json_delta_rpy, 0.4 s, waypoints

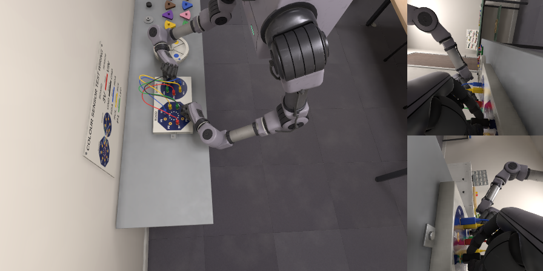R 347 -133 848, 34 72 -61, -73 61 31, 0, tips 12 41 122, 22 59 125, 5 45 62, -12 43 56, -28 40 51. L 287 41 845, 68 -41 -61, 27 91 -31, 0, tips 13 -40 123, 21 -59 125, 5 -45 63, -12 -43 56, -28 -40 51. Base. Camera 323 551 1812, -11 -37 -92, -99 14 6

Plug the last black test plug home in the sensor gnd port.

{"right": {"position": {"x": -0.1, "y": 1.3, "z": -6.1}, "rotation": {"roll": -1.1, "pitch": -1.0, "yaw": -0.2}, "grip": 0.01, "thumb": {"thumb_x": 6.3, "thumb_y": 23.8, "thumb_z": -10.9}, "index": {"index_x": -2.0, "index_y": -28.1, "index_z": -14.0}, "middle": {"middle_x": 0.0, "middle_y": 0.0, "middle_z": -0.1}, "ring": {"ring_x": 0.3, "ring_y": -1.3, "ring_z": 1.2}, "little": {"little_x": 0.0, "little_y": 0.0, "little_z": -0.1}}, "left": {"position": {"x": 0.6, "y": 2.4, "z": -4.5}, "rotation": {"roll": 0.6, "pitch": 0.1, "yaw": 0.1}, "thumb": {"thumb_x": 8.5, "thumb_y": -23.3, "thumb_z": -10.5}, "index": {"index_x": -2.1, "index_y": 29.2, "index_z": -15.2}, "middle": {"middle_x": 0.0, "middle_y": 0.0, "middle_z": 0.6}, "ring": {"ring_x": 0.1, "ring_y": -0.2, "ring_z": 0.6}, "little": {"little_x": 0.4, "little_y": 0.8, "little_z": 0.9}}, "base": {"forward": 0.1, "left": 0.6, "turn_left": 0.0}}
